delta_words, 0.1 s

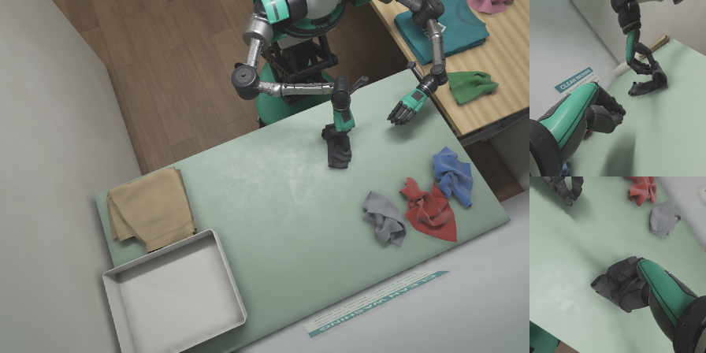R 269 1139 555, -17 95 26, 53 31 -79, 2, tips 18 41 123, 21 59 126, 4 57 125, -13 52 122, -28 54 110. L 475 1129 574, -41 83 -39, 60 57 57, 0, tips 12 -43 122, 22 -50 126, 3 -51 125, -12 -50 122, -27 -53 109. Base. Camera 1206, -2 96 29, 100 2 0

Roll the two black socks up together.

R right 6 up 1 near 9 tipaway 5 cw 3 tipleft 3 close 2t501528485i499478491m500490496r500499500l500499500 L right 0t499498500i500501500m500500500r500500500l500500500
